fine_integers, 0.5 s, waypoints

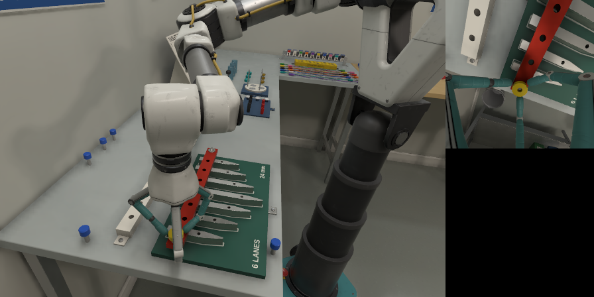R 509 68 26, 0 0 -100, -81 58 0, 34, tips 0 -24 167, 21 11 168, -21 12 167. Base. Camera 552 404 473, -30 -79 -54, -95 31 7
50918,6850,2607,-14376,27903,33,3445,0,-2351,16736,2057,1139,16758,-2055,1211,16717,0,0,0

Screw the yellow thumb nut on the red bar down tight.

50948,6841,2658,-21207,23150,69,3472,0,-2294,16669,2055,1140,16767,-2006,1201,16707,-1,-4,2
